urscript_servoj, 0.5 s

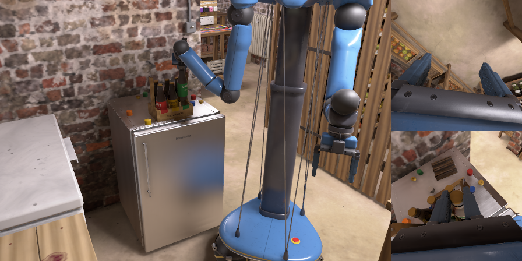R joints 93 0 135 -46 -102 -139, -94 -568 1130, -72 -30 -62, -38 93 0, 27. L joints 0 28 94 0 -109 0, 620 214 1050, 23 0 -97, 0 100 0, 94. Torso joints 770. Base. Camera 1569 129 1626, -84 -31 -44, -34 94 -1
servoj([1.6163, -0.0064, 2.3636, -0.8105, -1.7805, -2.4214]) # right
rq_move(183) # right
servoj([-0.0003, 0.4826, 1.6481, 0.0019, -1.9017, -0.0023]) # left
rq_move(0) # left
set_torso([0.770])
set_base([0.000, 0.000, 0.0000])

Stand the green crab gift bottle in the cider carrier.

servoj([1.6128, -0.0269, 2.3471, -0.8083, -1.7562, -2.3932]) # right
rq_move(254) # right
servoj([0.0009, 0.4825, 1.6471, 0.0027, -1.9007, -0.0030]) # left
